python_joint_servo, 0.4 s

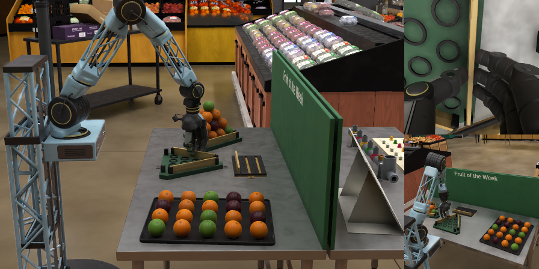R joints 19 29 35 125 -28 31 -21, 577 104 56, 3 5 -100, 55 83 6, 3, tips 0 -15 175, 30 10 178, 0 11 178, -30 11 178. Torso joints 486. Base. Camera 487 -2325 845, 5 96 -28, 100 -5 -1
arm.servo_j([0.333, 0.509, 0.604, 2.186, -0.486, 0.535, -0.364])
arm.gripper.move(0.003)
arm.move_thumb(0.000, -0.015, 0.175)
arm.move_index(0.030, 0.010, 0.178)
arm.move_middle(0.000, 0.011, 0.178)
arm.move_ring(-0.030, 0.011, 0.178)
torso.move(0.486)
base.move(0.000, 0.000, 0.000)

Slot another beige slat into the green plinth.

arm.servo_j([0.329, 0.512, 0.599, 2.187, -0.490, 0.530, -0.360])
arm.gripper.move(0.005)
arm.move_thumb(0.000, -0.016, 0.175)
arm.move_index(0.030, 0.012, 0.178)
arm.move_middle(0.000, 0.012, 0.178)
arm.move_ring(-0.030, 0.012, 0.178)
